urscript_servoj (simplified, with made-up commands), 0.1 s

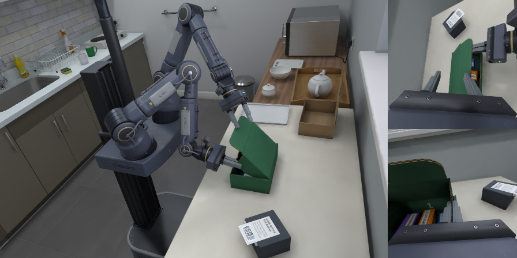R joints -48 81 -35 127 29 -77 25, 505 -107 126, 97 -1 -23, -2 -100 -3, 2. L joints -14 28 9 114 -40 9 -44, 501 8 257, 50 -43 -75, -84 -1 -55, 57. Torso joints 579. Base. Camera 763 -940 899, -38 74 -55, 92 37 -14
right: servoj([-0.8459, 1.4171, -0.6188, 2.2215, 0.5055, -1.3419, 0.4445])
right: rq_move(251)
left: servoj([-0.2383, 0.4845, 0.1528, 1.9885, -0.7024, 0.1632, -0.7682])
left: rq_move(123)
set_torso([0.579])
set_base([0.000, 0.000, 0.0000])

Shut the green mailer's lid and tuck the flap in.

right: servoj([-0.8447, 1.4148, -0.6190, 2.2216, 0.5024, -1.3410, 0.4465])
right: rq_move(254)
left: servoj([-0.3519, 0.5083, 0.0025, 2.0475, -0.7373, 0.0527, -0.7059])
left: rq_move(122)
set_base([0.000, 0.000, -0.0001])
